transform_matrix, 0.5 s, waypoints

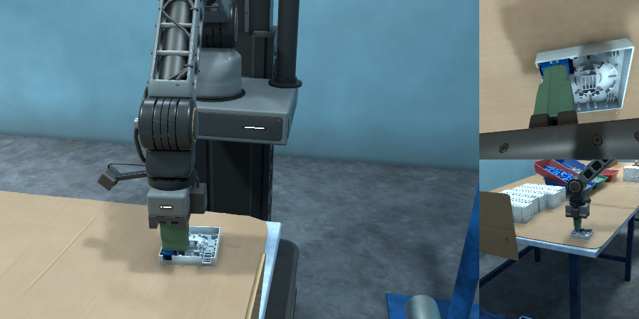R 597 67 31, 0 0 -100, -99 -13 0, 0. Camera 1184 272 440, -90 -16 -41, -18 98 1
matrix: 0.127 -0.992 -0.001 0.597 -0.992 -0.127 -0.004 0.067 0.004 0.002 -1.000 0.031; gripper: 0.000

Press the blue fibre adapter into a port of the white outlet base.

matrix: 0.127 -0.992 -0.001 0.597 -0.992 -0.126 -0.004 0.067 0.004 0.002 -1.000 0.022
